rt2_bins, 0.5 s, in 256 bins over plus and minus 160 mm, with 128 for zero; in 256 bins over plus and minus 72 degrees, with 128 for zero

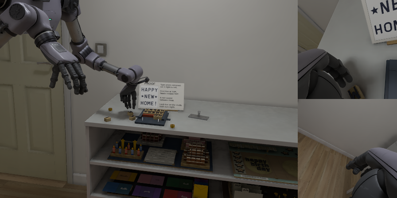R 429 -247 345, 0 0 -100, 100 0 0, 96, tips 15 -12 123, 26 105 124, 5 106 125, -16 106 122, -40 102 103. L 239 530 54, 18 -11 -98, 82 -53 21, 39, tips 15 -20 124, 23 -74 125, 5 -74 125, -11 -40 66, -27 -38 59. Base. Camera 1031 -959 558, -40 88 -26, 90 42 4

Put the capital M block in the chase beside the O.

0 128 128 128 128 128 128 0 128 128 128 128 128 128 128 128 128 128 128 128 128 128 128 126 128 125 127 127 129 151 128 128 128 128 128 128 128 128 128 128 128 128 128 128 128 128 128 128
